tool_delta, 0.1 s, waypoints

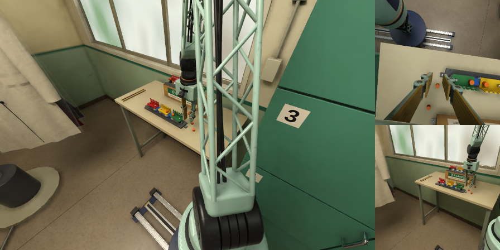R 3 561 677, -2 100 2, -79 -2 62, 36. Base. Camera 665, 0 68 74, 100 0 0

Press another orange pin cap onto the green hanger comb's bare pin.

R498478517503501501500 B499500500
